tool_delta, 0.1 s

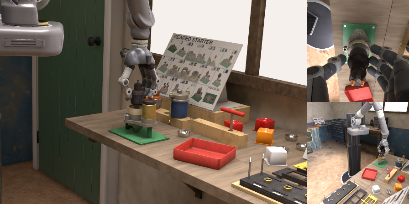R -40 420 1869, 0 100 0, 77 1 64, 54, tips 0 -40 176, 30 37 178, 0 37 178, -30 37 178. Base. Camera 1382, 1 23 97, 100 -5 0

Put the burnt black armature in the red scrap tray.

R500500500500500500480t500512500i500488500m500488500r500488500 B500500500
